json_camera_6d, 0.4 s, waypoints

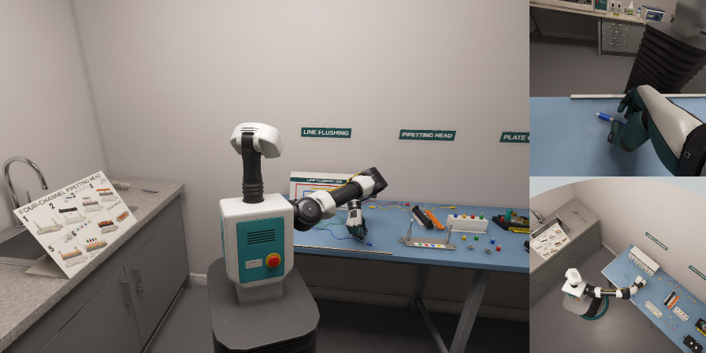R 474 292 1280, 39 92 8, -54 29 -79, 10, tips 18 29 106, 18 64 108, 6 44 74, -10 40 66, -21 39 59. Base. Camera 746, 0 -94 -34
{"arm": {"position": [0.474, 0.292, 1.280], "rotation": [0.746, -0.265, -0.611, -0.541, 0.293, -0.788], "gripper": 0.010, "thumb": [0.018, 0.029, 0.106], "index": [0.018, 0.064, 0.108], "middle": [0.006, 0.044, 0.074], "ring": [-0.010, 0.040, 0.066], "little": [-0.021, 0.039, 0.059]}, "base": [0.000, 0.000, 0.000]}

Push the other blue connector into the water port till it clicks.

{"arm": {"position": [0.480, 0.327, 1.278], "rotation": [0.746, -0.264, -0.611, -0.542, 0.293, -0.788], "gripper": 0.010, "thumb": [0.018, 0.029, 0.106], "index": [0.018, 0.064, 0.108], "middle": [0.006, 0.044, 0.074], "ring": [-0.010, 0.041, 0.065], "little": [-0.021, 0.039, 0.059]}, "base": [0.001, 0.000, -0.001]}
